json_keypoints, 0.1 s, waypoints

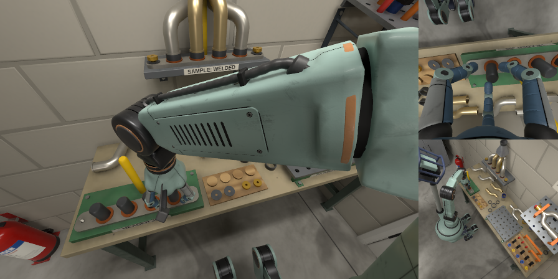R 307 239 880, 2 1 -100, 58 82 2, 44, tips 0 -30 147, 26 15 147, -26 15 147. Base. Head -14 45. Camera 98 190 1281, 69 -18 -70, -25 -97 0
{"arm": {"points": [304.4, 237.2, 1000.0, 288.6, 212.7, 879.3, 325.5, 264.9, 880.8], "thumb": [0.0, -29.9, 146.7], "index": [25.9, 15.3, 146.9], "middle": [-25.7, 15.4, 146.8]}, "base": [0.0, 0.0, 0.000], "head": [-0.251, 0.779]}

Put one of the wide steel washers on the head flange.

{"arm": {"points": [310.6, 187.6, 988.8, 296.2, 161.5, 868.3, 332.0, 214.2, 869.5], "thumb": [0.0, -30.2, 147.1], "index": [26.0, 15.4, 147.0], "middle": [-25.8, 15.4, 146.9]}, "base": [0.1, -0.1, 0.001]}
